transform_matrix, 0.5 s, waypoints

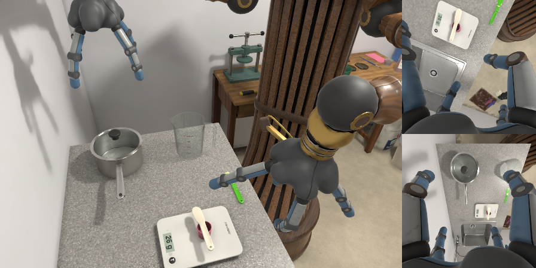R 701 -363 425, 0 0 -100, 0 100 0, 195, tips 0 -110 179, 109 0 179, 0 109 179, -109 0 179. L 781 170 268, -4 -20 -98, -92 -38 12, 86, tips 0 60 179, 146 0 158, 0 -46 179, -146 0 158. Camera 1223 228 783, -68 -39 -62, -50 87 0
right matrix: -1.000 0.000 -0.002 0.701 0.000 1.000 0.000 -0.363 0.002 0.000 -1.000 0.425; gripper: 0.195; thumb: 0.000 -0.110 0.179; index: 0.109 0.000 0.179; middle: 0.000 0.109 0.179; ring: -0.109 0.000 0.179
left matrix: 0.393 -0.919 -0.040 0.781 -0.903 -0.377 -0.204 0.170 0.173 0.116 -0.978 0.268; gripper: 0.086; thumb: 0.000 0.060 0.179; index: 0.146 0.000 0.158; middle: 0.000 -0.046 0.179; ring: -0.146 0.000 0.158

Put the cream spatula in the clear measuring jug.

right matrix: -1.000 0.000 -0.001 0.701 0.000 1.000 0.000 -0.363 0.001 0.000 -1.000 0.426
left matrix: 0.051 -0.994 -0.094 0.799 -0.970 -0.026 -0.242 0.129 0.239 0.104 -0.966 0.214; gripper: 0.053; thumb: 0.000 0.042 0.177; index: 0.143 0.000 0.160; middle: 0.000 -0.035 0.176; ring: -0.143 0.000 0.160
